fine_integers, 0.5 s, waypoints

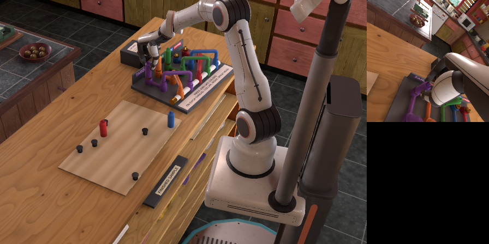R 575 -474 118, 0 -1 -100, 87 -50 0, 10, tips 21 44 176, 23 88 178, 10 63 99, -14 59 88, -30 57 80. Base. Camera 83 1125 1234, 15 -74 -65, -97 -23 5
57510,-47428,11844,27106,15750,-89,1020,2103,4413,17638,2329,8777,17783,952,6348,9880,-1401,5945,8838,-3041,5739,7989,0,0,0

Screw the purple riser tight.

57501,-47356,11927,27118,15740,-85,1583,1363,4089,17653,3054,9122,17802,949,6339,9881,-1407,5943,8857,-2992,5745,7988,0,-23,1
